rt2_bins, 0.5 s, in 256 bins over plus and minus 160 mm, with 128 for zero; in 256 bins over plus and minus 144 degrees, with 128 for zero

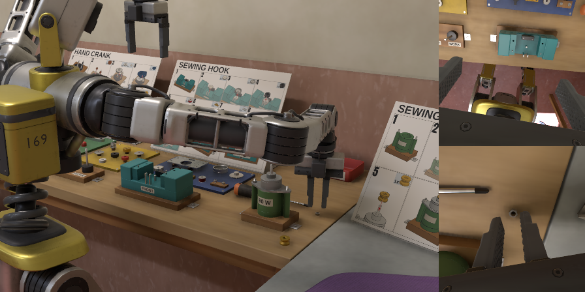R 481 -381 35, 0 1 -100, 49 -87 -1, 20. L 346 52 367, 0 0 -100, 0 -100 0, 110. Base. Camera -667 -1100 608, 71 64 -31, 67 -74 0

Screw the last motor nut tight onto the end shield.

0 129 127 117 128 128 129 208 128 128 128 128 128 128 0 128 128 128
